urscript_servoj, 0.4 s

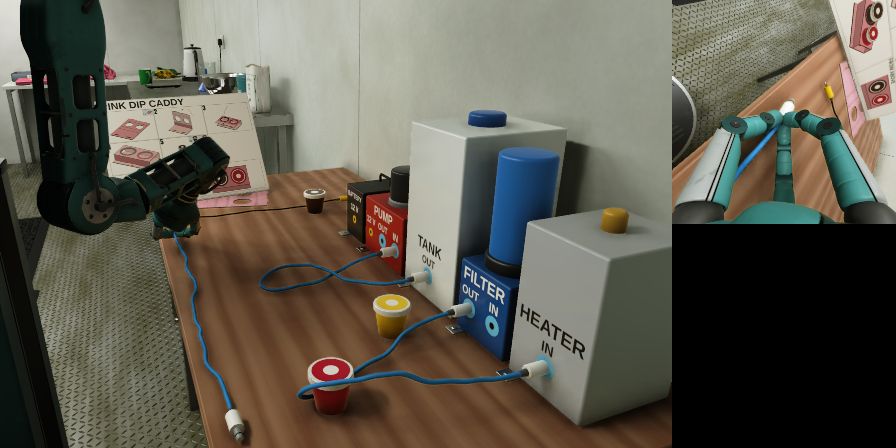R joints -37 -13 113 41 -112 3, 190 274 37, -2 73 -68, 86 36 36, 4, tips 0 -11 152, 6 4 151, -11 6 153. Torso joints 716. Base. Camera 121 -869 450, 34 87 -35, 93 -37 0
servoj([-0.6405, -0.2349, 1.9758, 0.7110, -1.9631, 0.0506])
rq_move(247)
set_thumb([0.000, -0.011, 0.152])
set_index([0.006, 0.004, 0.151])
set_middle([-0.011, 0.006, 0.153])
set_torso([0.716])
set_base([0.000, 0.000, 0.0000])

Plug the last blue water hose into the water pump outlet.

servoj([-0.6399, -0.2349, 1.9833, 0.7134, -1.9693, 0.0556])
rq_move(255)
set_thumb([0.000, -0.007, 0.151])
set_index([0.005, 0.003, 0.149])
set_middle([-0.005, 0.003, 0.150])
set_base([0.000, 0.000, 0.0004])
